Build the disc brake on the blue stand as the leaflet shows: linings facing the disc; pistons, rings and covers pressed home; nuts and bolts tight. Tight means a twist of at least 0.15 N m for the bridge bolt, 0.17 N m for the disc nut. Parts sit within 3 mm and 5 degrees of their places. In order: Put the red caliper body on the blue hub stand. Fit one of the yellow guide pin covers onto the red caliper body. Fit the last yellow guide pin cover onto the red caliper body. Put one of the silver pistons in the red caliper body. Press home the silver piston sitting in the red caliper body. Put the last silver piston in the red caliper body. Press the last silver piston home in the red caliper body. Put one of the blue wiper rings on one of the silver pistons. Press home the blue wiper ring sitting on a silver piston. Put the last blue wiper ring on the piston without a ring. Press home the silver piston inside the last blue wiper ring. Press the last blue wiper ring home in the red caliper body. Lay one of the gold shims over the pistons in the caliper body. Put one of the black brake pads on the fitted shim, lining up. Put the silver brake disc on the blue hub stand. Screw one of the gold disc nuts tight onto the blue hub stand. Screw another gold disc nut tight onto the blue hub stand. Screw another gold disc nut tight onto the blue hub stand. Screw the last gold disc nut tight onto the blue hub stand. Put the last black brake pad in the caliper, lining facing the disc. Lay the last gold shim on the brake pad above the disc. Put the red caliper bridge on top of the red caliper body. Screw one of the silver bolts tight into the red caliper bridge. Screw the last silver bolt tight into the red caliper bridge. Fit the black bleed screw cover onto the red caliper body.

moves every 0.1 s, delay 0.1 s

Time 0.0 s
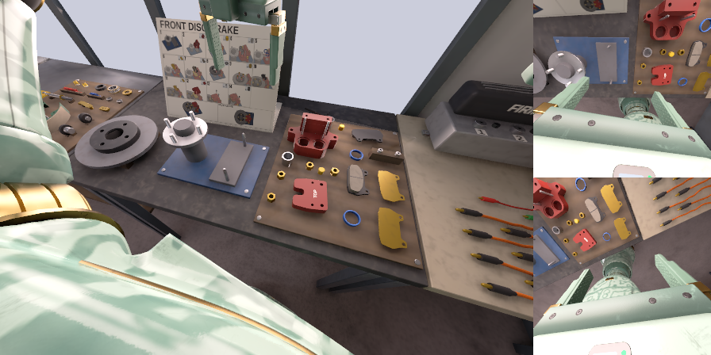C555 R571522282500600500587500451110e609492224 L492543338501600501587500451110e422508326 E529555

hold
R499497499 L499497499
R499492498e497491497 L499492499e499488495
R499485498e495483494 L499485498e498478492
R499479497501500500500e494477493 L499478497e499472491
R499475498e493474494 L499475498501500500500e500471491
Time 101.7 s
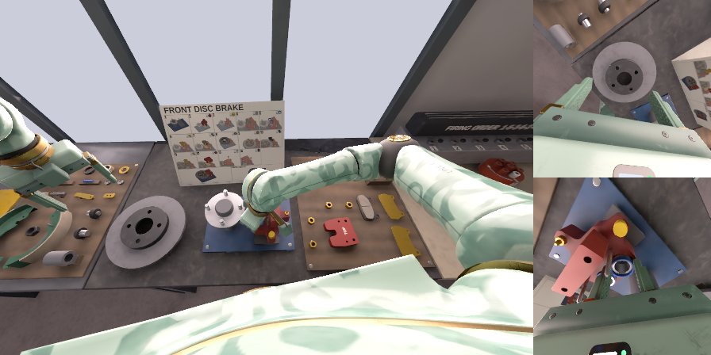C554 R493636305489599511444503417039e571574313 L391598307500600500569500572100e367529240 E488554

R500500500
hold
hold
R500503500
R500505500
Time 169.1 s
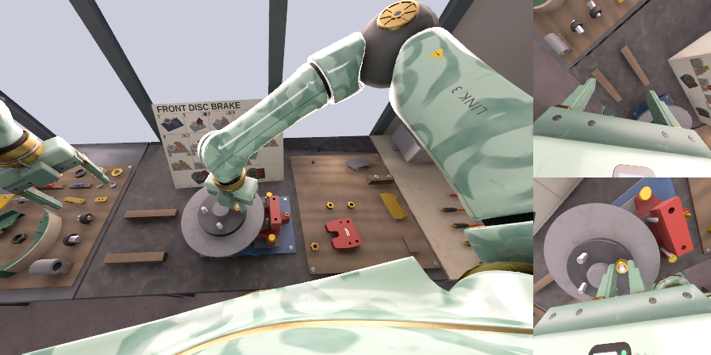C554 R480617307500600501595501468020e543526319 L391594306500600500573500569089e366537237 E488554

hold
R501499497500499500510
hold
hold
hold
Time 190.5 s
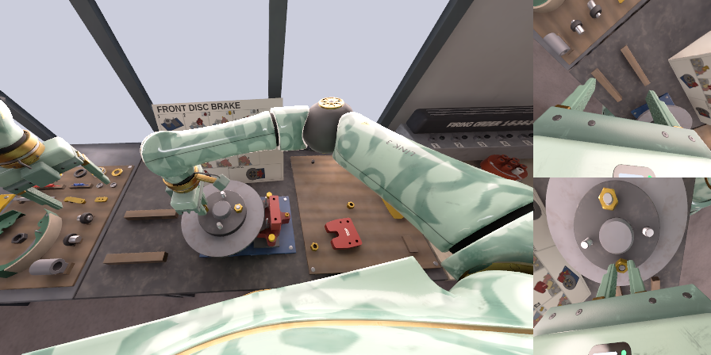C554 R457616306501600501501501400020e528553314 L391594306500600500573500569089e366537238 E488554

R501502499499558499500
R501502498499558499500
R501502498499558499500e497484501
R501502498499558499500
R501502498499558499500
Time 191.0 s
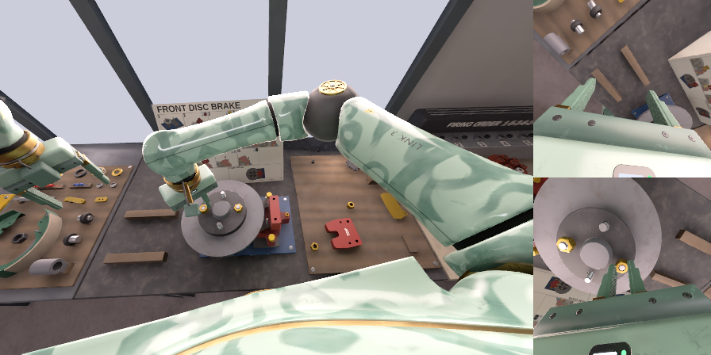C554 R457616306500600500415500447020e527546314 L391594306500600500573500569089e366537238 E488554

R501502498499558499500
R501502498499558499500
R501502498499558499500e495483497
R501502498499557499500
R501502498499557499500
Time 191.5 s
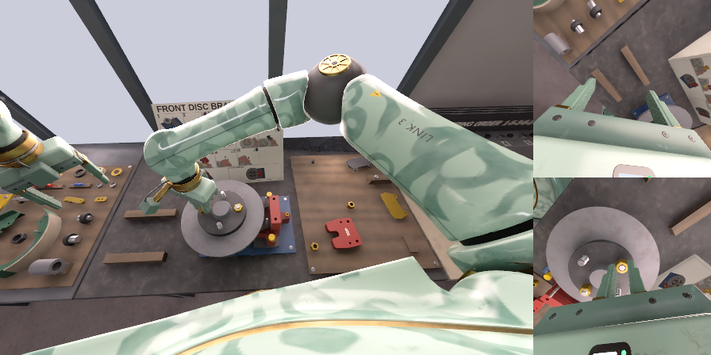C554 R456616306498600500407499538020e526537314 L391594306500600500573500569089e366537237 E488554

R501502497498558499500e491481494
R502502497498558499500
R502502497499558498500e495492496
R502502497499558498500e498501499
R501502497498558499500
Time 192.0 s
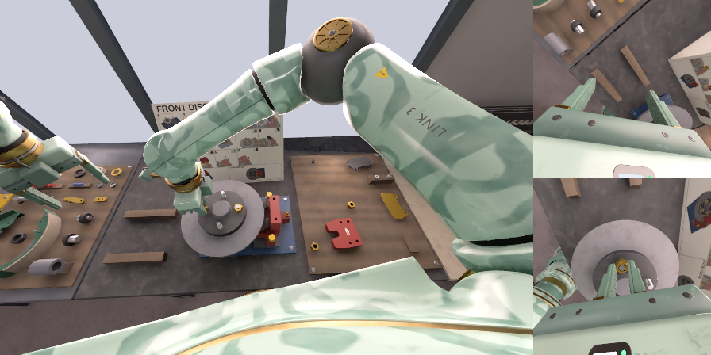C554 R457616306498600501496499600020e523528311 L391594306500600500573500569089e366537237 E488554

R501502497498558499500e497498498
R501502497499558499500e500502500
R502502497499557499500e499503500
R502502497499557499500e499503500
R502502497499558499500e499503500
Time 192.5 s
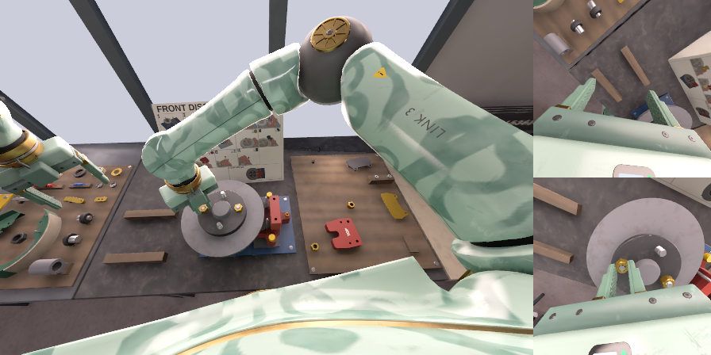C554 R456616306498600502585500553020e522528311 L391594306500600500573500569089e366537237 E488554

R501502497499558499500e499504500
R501502497498558499500e498501499
R502502497498554499500
R502502497499534499500
R502501497499513499500
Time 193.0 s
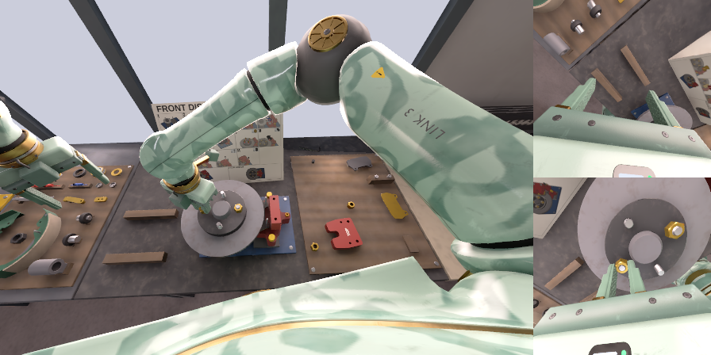C554 R456615306499600502589501455020e521526310 L391594305500600500573500569089e366537237 E488554

hold
hold
R502501497500500499510
hold
R501501498
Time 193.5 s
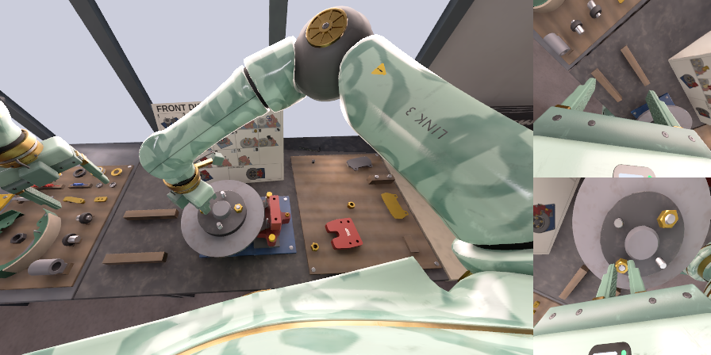C554 R457616306500600502583501445020e520525309 L391594305500600500573500569089e366537237 E488554

hold
R500500500499496500500
R500499500499476500500
R500499500500454501500
R501500502501443501500
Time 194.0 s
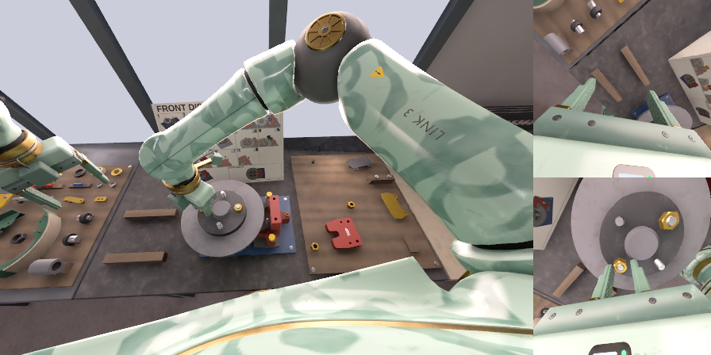C554 R457616305500600501590500457030e521527310 L391594306500600500573500569089e366537237 E488554

R501500500500440501500
R500500500500440501500
R500500500500440501500
R500500500501441501500
R500500500501441502500
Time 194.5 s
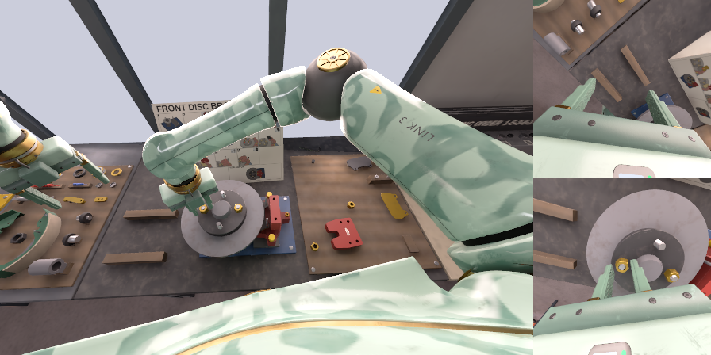C554 R457616305499600501581500559030e526537314 L391594306500600500573500569089e366537237 E488554

R500500499500440501500
R500499500500440501500
R500499500501440501500
R500500500501441501500
R500500499501441501500
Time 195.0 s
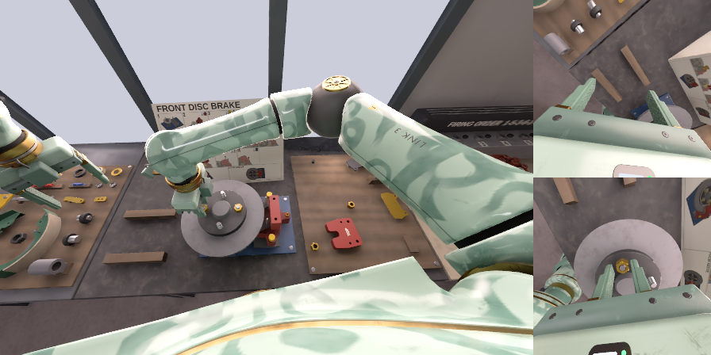C554 R457616305497600500485500599030e529547315 L391594306500600500573500569089e366537237 E488554

R500500500501441501500
R500499500501440501500
R500499500501440501500
R501500500502441501500
R501500500502441501500
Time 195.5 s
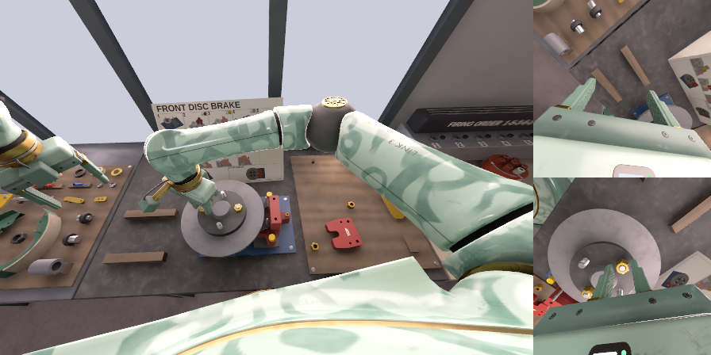C554 R457616305498600498405499533030e530554314 L391594306500600500573500569089e366537237 E488554

R500500500501440501500
R500500499501440501500
R500500499501441501500
R500499500502441501500
R500500500502443501500
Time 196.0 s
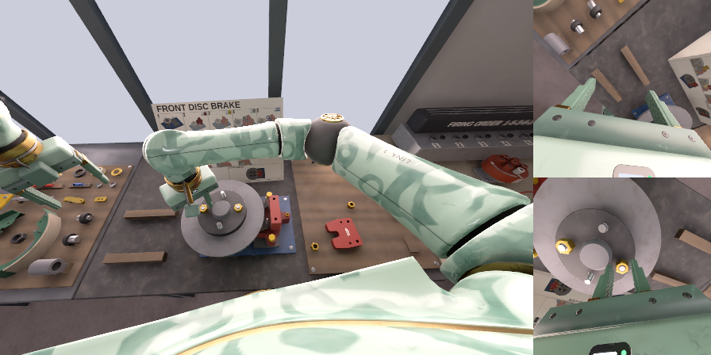C554 R457616305499600499427499431030e530561312 L391594306500600500573500569089e366537237 E488554

R500500500501449500500
R500500500501466500500
R500500500501484500470
R501499500500494500500
hold
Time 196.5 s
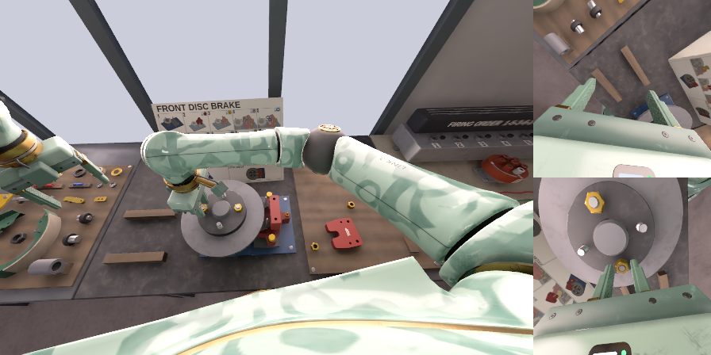C554 R457616305500600500492500400020e530565311 L391594306500600500573500569089e366537237 E488554

hold
R500499500500505500500
R500499500500525500500
R501499500500546500500
R501499499500557500500
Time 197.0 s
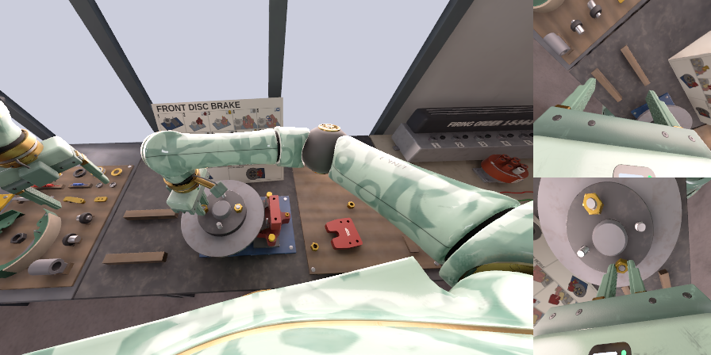C554 R457616305500600500487500401020e529564311 L391594306500600500573500569089e366537237 E488554

R501499499499559499500
R501499499499560499500
R501499499499560499500
R501499499499559499500
R501499499499559499500
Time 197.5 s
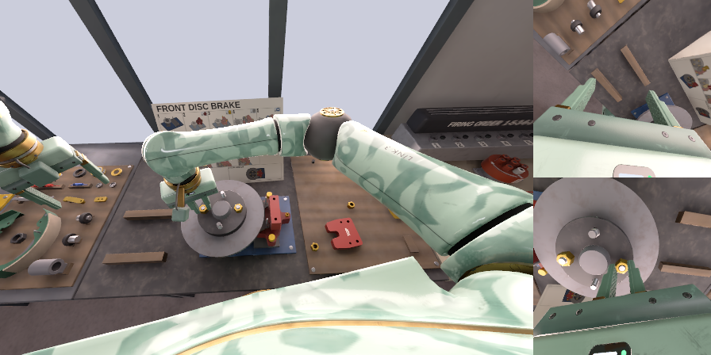C554 R457616305499600500408500461020e529557313 L391594305500600500573500569089e366537237 E488554

R501499499499560499500
R501499498499560499500
R501499498499560499500
R501499498499559499500
R501499498499559498500
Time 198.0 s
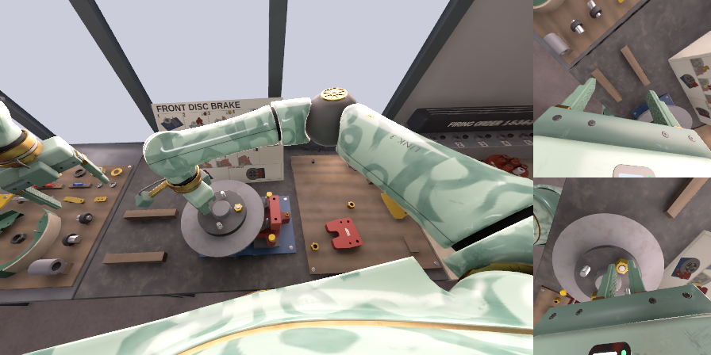C554 R457616306499600501430499572020e529549315 L391594305500600500573500569089e366537237 E488554

R501499498499560498500
R501499498499560499500
R501499498499559499500
R501499498499559499500
R501499498499560499500
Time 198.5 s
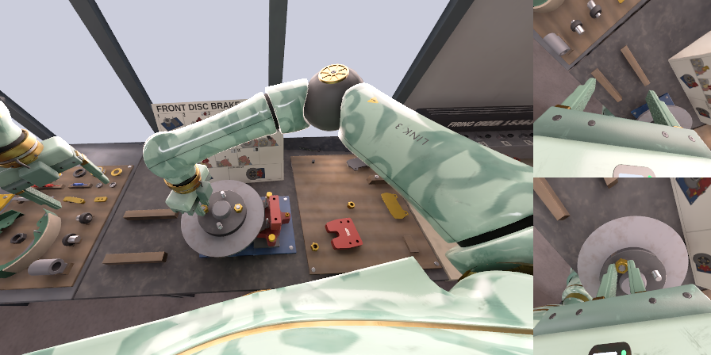C554 R457616306499600501531499595020e526541314 L391594305500600500573500569089e366537237 E488554

R501499498499560499500
R501499498499559499500
R501499498499559499500
R501499498499560499500
R501499498499560499500
